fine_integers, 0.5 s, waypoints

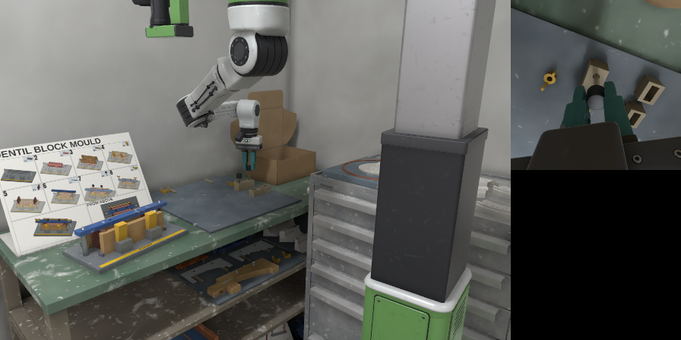R 700 -416 95, 0 0 -100, -92 -40 0, 20. Base. Camera -297 795 515, 60 -75 -27, -78 -62 0
70050,-41565,9512,26275,-17206,34,2011,0,0,0

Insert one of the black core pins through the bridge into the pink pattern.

69550,-34017,16573,27632,-14886,-14,43,26,0,0
